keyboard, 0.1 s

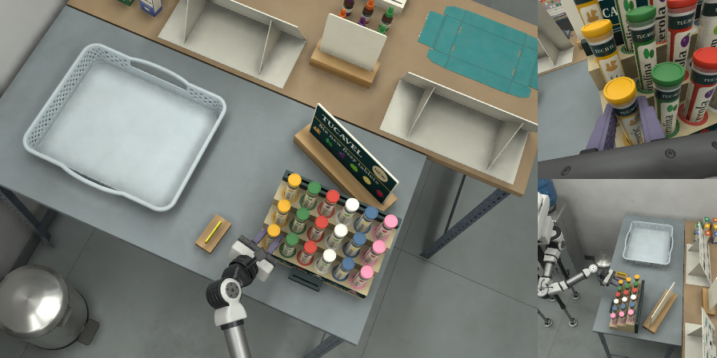R 117 1507 445, 53 39 75, 81 0 -58, 28. Base. Camera 2494, 7 93 37, 100 -7 0

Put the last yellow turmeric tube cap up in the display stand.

> z15
